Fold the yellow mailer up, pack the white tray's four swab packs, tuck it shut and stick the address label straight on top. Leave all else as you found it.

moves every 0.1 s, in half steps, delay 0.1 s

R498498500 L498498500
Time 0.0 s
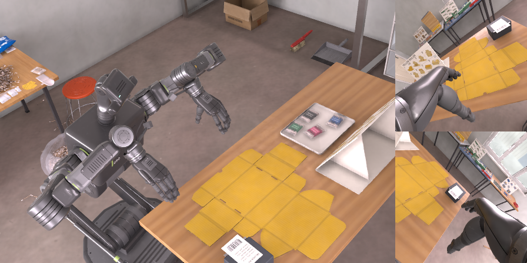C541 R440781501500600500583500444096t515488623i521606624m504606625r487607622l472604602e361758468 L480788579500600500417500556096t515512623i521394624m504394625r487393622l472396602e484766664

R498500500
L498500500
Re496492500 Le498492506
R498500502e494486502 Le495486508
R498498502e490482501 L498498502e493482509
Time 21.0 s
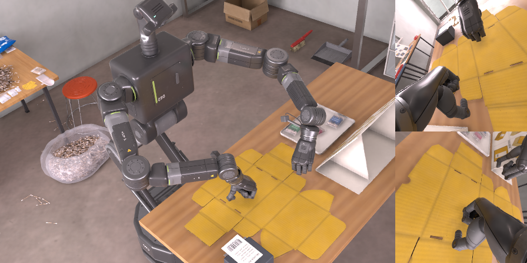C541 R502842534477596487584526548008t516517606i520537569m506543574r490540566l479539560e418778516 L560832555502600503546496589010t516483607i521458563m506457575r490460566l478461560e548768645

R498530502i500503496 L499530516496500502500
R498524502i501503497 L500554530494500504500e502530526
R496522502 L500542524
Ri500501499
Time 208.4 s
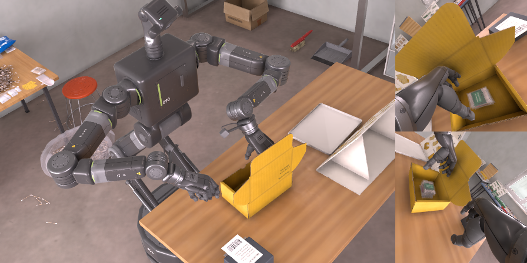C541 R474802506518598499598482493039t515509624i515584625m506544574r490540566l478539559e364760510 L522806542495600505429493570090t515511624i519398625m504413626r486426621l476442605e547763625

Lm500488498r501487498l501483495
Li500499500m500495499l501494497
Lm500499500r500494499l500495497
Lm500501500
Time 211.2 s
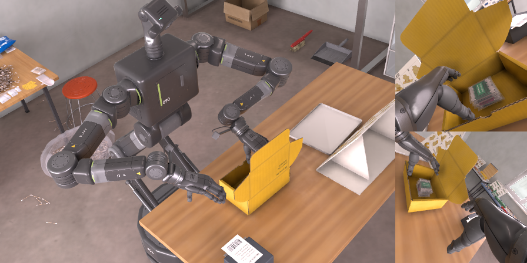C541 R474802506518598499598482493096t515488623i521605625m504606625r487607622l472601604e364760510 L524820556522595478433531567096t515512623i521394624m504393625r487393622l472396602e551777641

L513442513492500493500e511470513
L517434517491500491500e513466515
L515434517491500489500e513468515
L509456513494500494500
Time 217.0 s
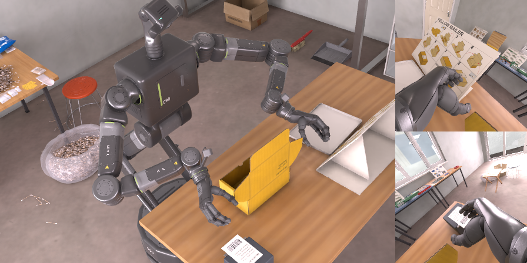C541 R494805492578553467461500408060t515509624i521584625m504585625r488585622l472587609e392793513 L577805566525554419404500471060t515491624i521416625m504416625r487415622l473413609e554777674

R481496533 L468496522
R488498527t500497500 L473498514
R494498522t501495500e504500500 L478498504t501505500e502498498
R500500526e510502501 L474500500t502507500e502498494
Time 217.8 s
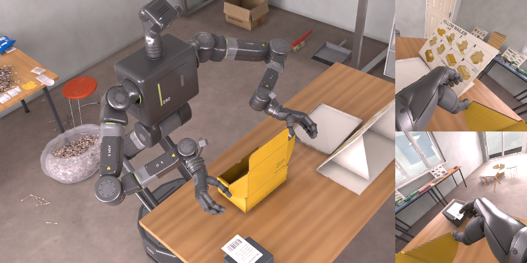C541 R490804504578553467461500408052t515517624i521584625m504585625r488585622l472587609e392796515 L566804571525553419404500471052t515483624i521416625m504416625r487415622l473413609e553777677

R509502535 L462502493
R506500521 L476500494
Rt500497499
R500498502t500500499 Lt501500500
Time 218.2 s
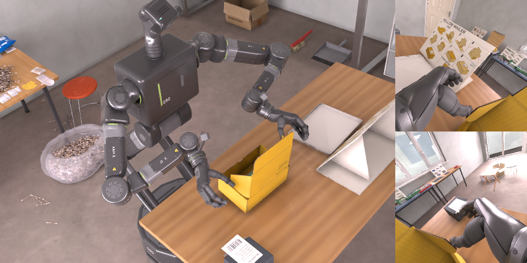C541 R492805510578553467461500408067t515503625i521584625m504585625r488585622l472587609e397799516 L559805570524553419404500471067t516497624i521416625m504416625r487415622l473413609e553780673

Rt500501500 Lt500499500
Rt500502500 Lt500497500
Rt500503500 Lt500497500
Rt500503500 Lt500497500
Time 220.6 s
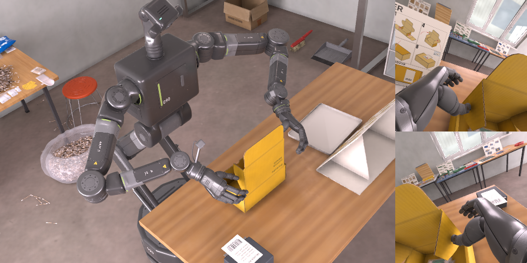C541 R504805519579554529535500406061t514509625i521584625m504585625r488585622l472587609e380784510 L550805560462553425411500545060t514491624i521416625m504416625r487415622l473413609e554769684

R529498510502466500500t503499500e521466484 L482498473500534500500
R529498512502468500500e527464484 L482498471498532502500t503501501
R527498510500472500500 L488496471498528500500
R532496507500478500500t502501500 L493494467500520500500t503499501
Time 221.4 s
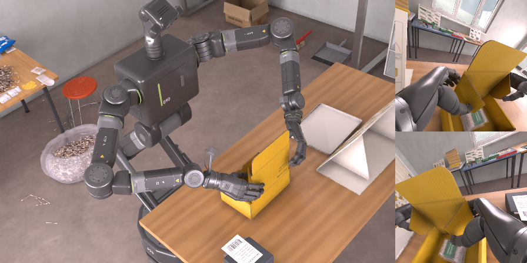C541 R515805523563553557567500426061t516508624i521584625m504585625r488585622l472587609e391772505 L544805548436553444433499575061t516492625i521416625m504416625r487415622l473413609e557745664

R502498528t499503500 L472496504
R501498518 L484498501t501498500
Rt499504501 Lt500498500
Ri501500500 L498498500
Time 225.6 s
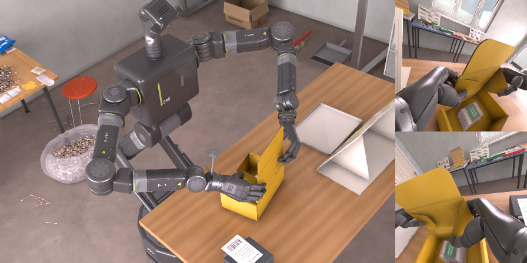C541 R517804522559553561572500430063t516505624i521582625m504584625r487585621l473586609e393766504 L539805549437553443433500574003t520457621i523438625m504440624r488441620l472442609e558752667

R516498497t500515500r500498500e520492498 Lt500470482i497524490m500508497r500502500
Rt499510500i500497500m500499500r500499500l501500500e510498499
Rt499507500i500500501m500501500l501499500 Lr500502500
Rt498505500i500501500r500499500 Lt500471482i500523490m501507497r500502500
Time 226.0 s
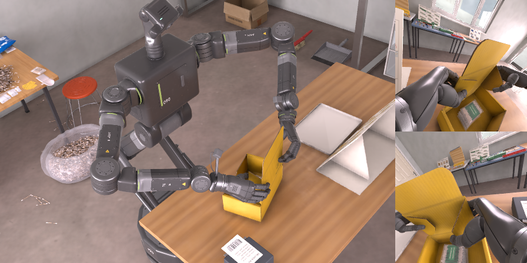C541 R520804521559553561571500430058t516508624i521579625m504581625r487583622l472583609e397765503 L539804549437553443433500574003t519457621i520438625m504441624r488443620l472442609e558752667

Ri500499500l501499500 Lt499477488i500519493m501505498r500501500
R500500506t499519499i500492500m500497500r500497500l501498500 Lt499476487r500501500
R501500512500496500500t501536494i500484498m500493499r500495500 Lt498472484i496521491m500505498r500502500
R499500514t503546488i500479496m500490498r501493499l501496501 Lt500469481i498524490m500507497
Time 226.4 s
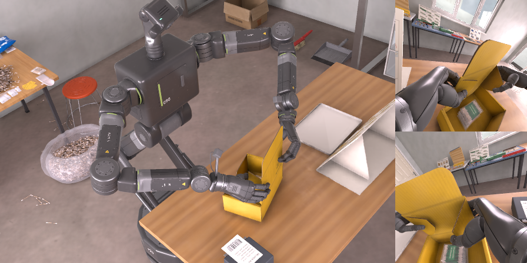C541 R520804521559553561571500430056t516508624i521579625m504581625r487583622l472583609e397765504 L539805549437553443433500574003t519458621i521438625m504441624r488444620l472442609e558752667

R497500514l501495501 Li499523490
R495500514t501543489r501492499 Li499523490r500502499
R495500514m500491498r500492499l502496500
R495500514t499542489
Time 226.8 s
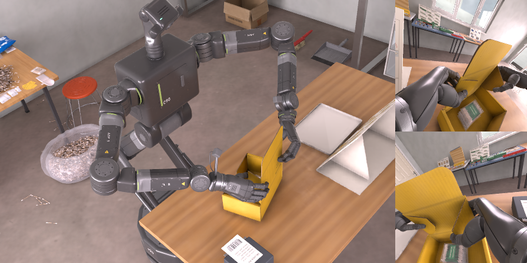C541 R519804522559553561572500430053t518511624i521577624m504580624r488582621l472583609e396766504 L539805549437553443433500574003t520458622i522439625m504442624r488446620l472442609e558752668

R495500514 L496498498
R495500514l502495501
R497500514 Lt501468480r500501500
hold
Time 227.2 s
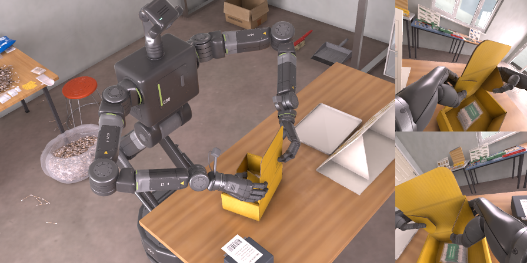C541 R518804522559553560571500430053t518511624i521578624m504580624r487582621l472583609e395766504 L539804549437553443433500574002t518458621i519439625m504441624r488446620l472442609e558752668

Rt498542488l503496500
hold
hold
Rt497542489l503495501
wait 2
R490502523500504500500t497526496i500488499m500495499r500495500l502497500
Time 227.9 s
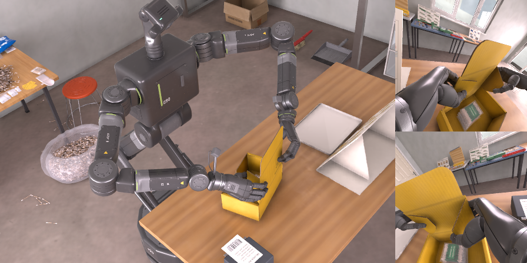C541 R518804522559553560571500430053t518511624i521578624m504580624r487582621l472583609e395767504 L539804549437553443433500574002t518458621i519439625m504441624r487445620l472442609e558752668

R481502533500514500500t499505500i500498500m500499500r500499500l500499500
R477502536500520500500t500499500i500501500m500501500r500501500l500501500
R477500536500524500500t500499500i500501500m500501500r500501500l501502500
R481500535500524500500t500499500i500501500m500502500r500502500l501503500
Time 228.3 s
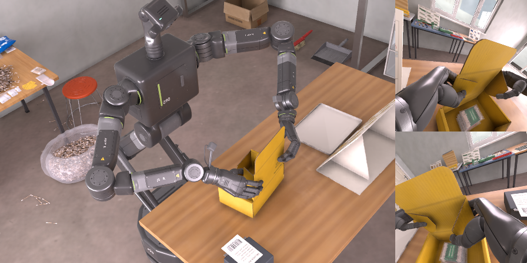C541 R515805526567554552561500421058t518508624i520581624m504581625r487584622l472585609e391776506 L539804549437553443433500574002t517457621i519439625m504441624r487443621l472442609e558752668

R484500531500520498500t500499500i500501500m500502500r500503500
R485500515500500498500t500499500r500502500 Lt501470482i501523490
R486500495498480500500i501499500r500499500
R485498483498470500500t499500500r500499500 Lt502471482m501509496r501506498l500502500
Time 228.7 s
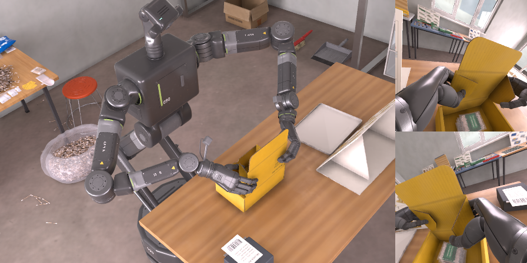C541 R511805530571553547555500417063t518505624i520583624m504583625r487586622l472587609e387784509 L539804549437553443433500574001t516455620i520438625m504439625r487441622l472441609e558751667

R480496474500474500500t499501500
R461496459500492500500
R442496445500508500500t499502500e439468505 Li500524489l500499500
R431498438500516500500t498503500i500495501m500498500e429476512
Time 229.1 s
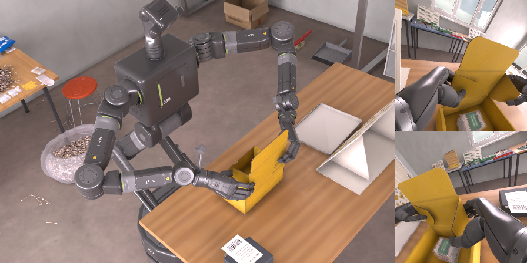C541 R505805523564553555565500424066t518504624i521585624m504585625r487585622l472587609e382773507 L539804549437553443433500574001t517455620i520438625m504440625r487442621l472443609e558752667

R434498441500518500500e435480515
R461500465500512500500i499500500 Li503525489
R487496489i500502500
Rm500501500
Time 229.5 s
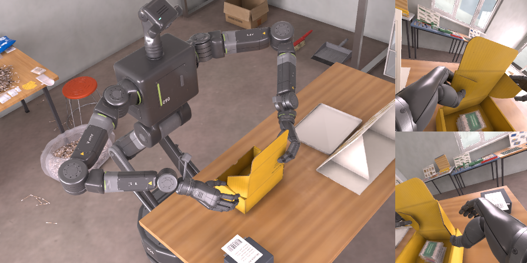C541 R494805513570553548557500418060t517507624i520581625m504583625r487585622l472587609e369769509 L538804549437553443433500574001t517455620i519438625m504440625r487442621l472442609e558752667

Rt499501500i500502500 Lt500474484i500523490m500508496r501504499l500501500
Rt499502501i500501501 Lt498480490i500518493m500506498r501503499
Lt498480489i501519492m500506497
R498498494t499506501i500494501m500496501r500495500l500494500 Lt500474485i501523490m500508496r500504499
R496496480500498500500t499505500i500495500 Lt499475486i499521491l500499500
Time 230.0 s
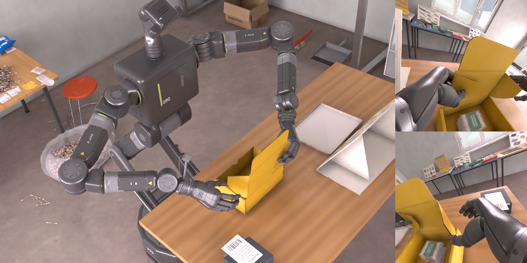C541 R495805513570553548557500418061t516508624i521584625m504584625r487585622l472587609e369769509 L539804549437553443433500574002t517456621i521438625m504440625r488442621l472442609e558752667

R502494480500496500500i500496500m500495501r500495500l500495500 Lt498481490i498516493m500505498r500503499
R518494495500496500500t500504500i500495500m500495500r500495500l500495500 Lm501505498r501504499
R533498517500494500500t500504500i500495500m500494500r500495500l500495500 Lt499477487i499519492m501506497r501505499l500501500
R540498529498492500500t500504500i500494500m500494500r500495500l500495500 Lt500474485i499521491m501508497
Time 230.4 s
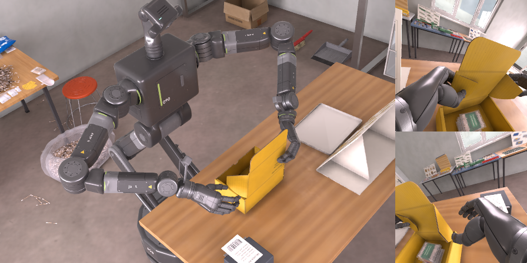C541 R496804510568553550559500419049t515514625i521578626m504578626r487579622l472580609e371767508 L539804549437553443433500574002t517456621i521438625m504440625r487442622l472442609e558752667

R543498534498492500500t500504500i500494500m500494500r500495500l500495500 Lt501470482i499523490m500509496r500506498
R545498538500492500500t500504500i500494500m500494500r500495500l500495500 Ll500499500
R545496540500490500500t500505500i500494500m500494500r500495500l500495500 Lt500473484i496520492m500507497
R541496537500490500500t501505500i500494500m500494500r500495500l500495500 Lt500471482i492518492m501507497r501505498
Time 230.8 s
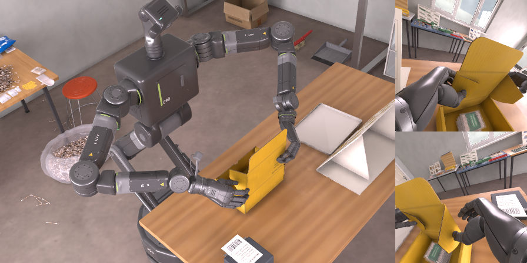C541 R505804516565553554564500423037t514518625i521570626m504570626r487572622l472573609e380770506 L539805549437553443433500574002t518457621i528440625m504441624r487442622l472442609e558752667

R538498533500490500500t501506500i500494500m500494500r500495500l500495500e543498493 Lt500471483l500501499
R532498527500492500500t501500500i500494500m500494500r500495500l500495500e537496495 Li497521491r501506498
R525498520500494500500i500493500m500494500r500495500l500495500e528494496 Lt502470482i498523490m501509496r501508497l500502500
R517498515500494500500i500493500m500494500r500495500l500495500 Ll500501500
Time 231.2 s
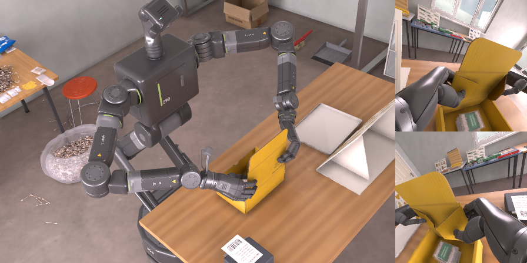C541 R513804523561553559569500428025t513523625i521562626m504563626r487566622l472566609e389770505 L539804549437553443433500574002t516456621i523439625m504440625r487442622l472442609e558752667

R509498511i500493500m500494500r500495500l500495500 Lt502470481i494522490r501506498
R506496506i500499499m500494499r500495500l501495500 Lt501468480i491520491l501499500
R502498504t502502500m500493499r500495500l501495500
Rt503520496i500489496m500496498r500491500l500491500 Lt503469481i498523490l501501500
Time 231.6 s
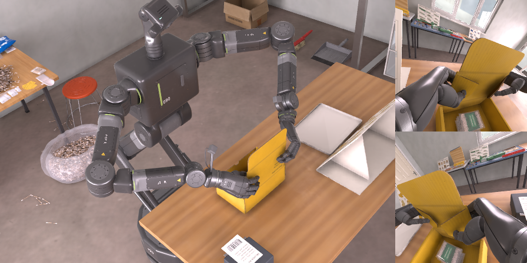C541 R516804525559553560571500430021t513520625i521557626m504555626r487559622l472560609e392769504 L539804549437553443433500574002t516457621i522439625m505440625r487442622l472442609e558752667

Rt504536488i499480492m501493495r500491500
Rt505544480i498475488m501490493
Rt504533484i498477488
Rt504533484i498473487m501489495r502493497l501498500
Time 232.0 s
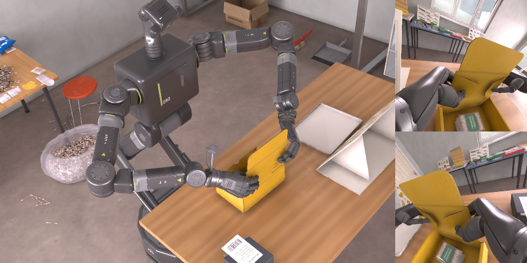C541 R516804526559553560571500430003t515534622i521552625m504551623r487550622l472551609e392769505 L539804549437553443433500574001t516456621i518440625m504440625r487442623l473442609e558752667

Rr502492496 Ll499500500
Ri497473486m500489495r501493497
Rt503535482r500496498l500499500
Lt501483492i501512496m500504498r500503499
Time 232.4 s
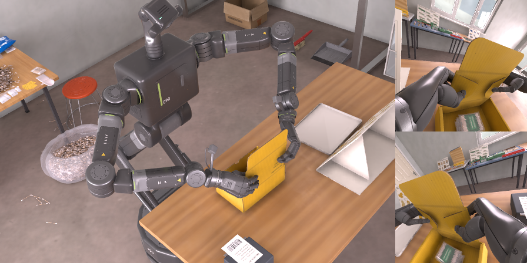C541 R516804525560553560571500430003t515532623i521550625m506549624r488547621l473549609e392769505 L539804549437553443433500575001t516456621i518440625m504440625r487442623l472441609e558752667

Lt500501500i500501500m500501500r500501500l501500500
Li500499500m500499500r500499500l500499500
Lt500501500i499499500m500498500r500498500l500498500
Rt503536482m502492495r501495498 Lt500501500i499498500m500498500r500497500l500497500
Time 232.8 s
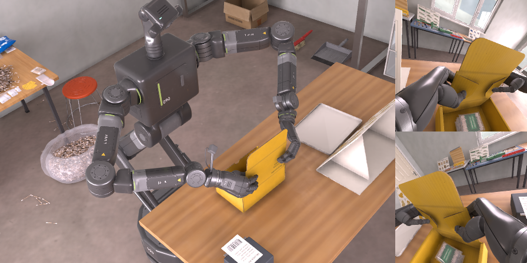C541 R516804525560553560571500430003t515532623i521550625m503549624r487548621l472549609e392769505 L539804549437553443433500574005t516459621i519439625m504439625r487441623l473441609e558751667

Lt500502500i500497500m500497500r500497500l500497500
Lt499513501i501491500m500492500r501491499l500491500
Lt499523502i502486500m500486500r500485499l499484500
Lt499531501i502483500m500483500r501488499l498481500
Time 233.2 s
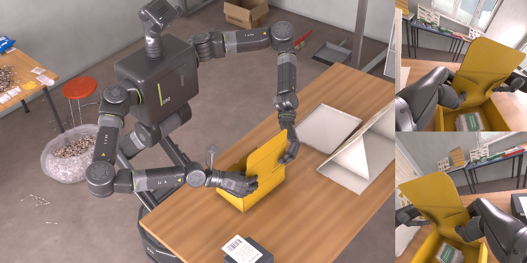C541 R516804525560553560571500430003t515532623i521550625m503549624r487547622l472549609e392769505 L539805549437553443433500574014t516464622i518434625m504435625r487436623l472436609e558752667

Lt499531499i501485500m500485500r500485500l500485500
Lt500524498i501492500m500492500l502492500
Li501498500l501495499
Rt502536482m502491495r502494497 Lt500494501
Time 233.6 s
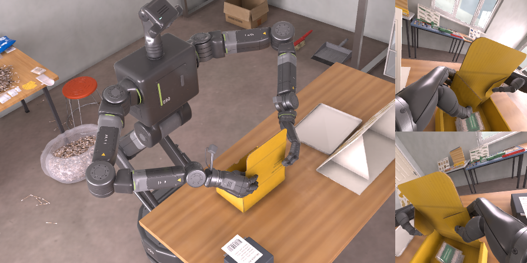C541 R516804526559553560571500430003t515532623i521550625m503549624r487547622l472549609e392769505 L539805549437553443433500574070t515501622i520415625m504416625r488418622l472415610e558752667

Lt500487502
Lt500486502
Lt501490501
Lt501492500e500508500
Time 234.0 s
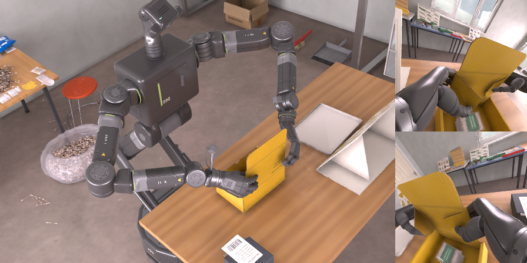C541 R516804526559553560571500430003t515532623i521550625m502549624r487547622l472549609e392769505 L539805549437553443433500574063t515494624i521416625m504416625r488416622l472413609e558752667

Lt501494500
Rt501536482 Le500518504
Le499522508
Lt500499500e499530510
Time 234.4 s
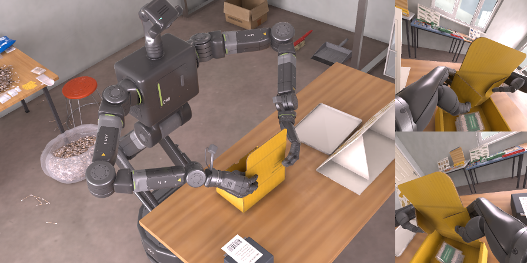C541 R516804525559553560571500430003t515532623i521550625m502549624r487547622l472549609e392769505 L539804549437553443433500574057t515488624i521416625m504416625r488416622l472413609e558753668

Lt500500501e497538510
Lt500501500e497542516
Rt500535482i497474485m503490494 Lt500501500e495546514
Lt500501500e493552511
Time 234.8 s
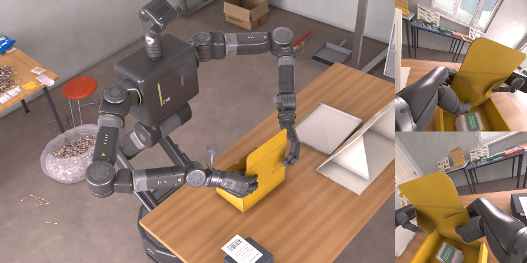C541 R516804526559553560571500430003t514532623i521550625m502549624r487547622l472549609e392769505 L539804549437553443433500574057t515488625i521416625m504416625r488416622l472413609e557761670

Lt500501500e491550509
Rm501492495 Lt500501500e489550507
Le485554507
Lt500501500e484554505
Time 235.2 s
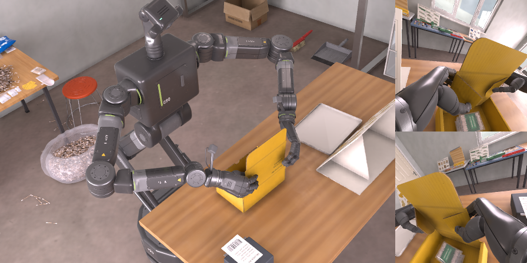C541 R516804526559553560571500430003t514532623i521550625m504549624r487547622l472549609e392770504 L539804549437553443433500574059t515490624i521416625m504416625r488416622l472413609e555771672

Le484554501
Le482554499
L496498500e480554496
Le476554494
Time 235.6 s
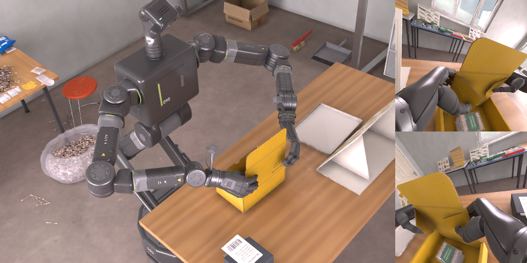C541 R516804526559553560571500430003t514532623i521550625m503549624r487547622l472549609e392770504 L539805549437553443433500574060t515491624i521416625m504416625r488416622l472413609e552783673

L498498502e474556494
L515498519e481534511
L537498543500502500500
L557498567
